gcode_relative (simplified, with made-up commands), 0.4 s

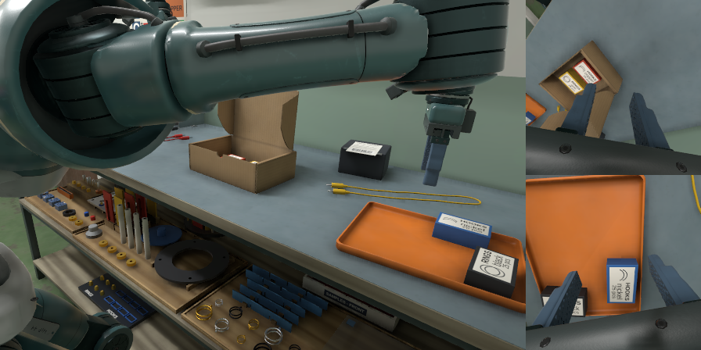R 517 -438 122, 0 1 -100, 95 30 0, 77. L 486 263 271, 1 -34 -94, 76 61 -21, 40. Base. Camera -111 -560 307, 73 59 -34, 64 -77 4

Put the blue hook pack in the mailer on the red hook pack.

T1 G91 G1 X16.6 Y-58.6 Z-16.7 A0.1 B-0.2 C-10.6 S77.2
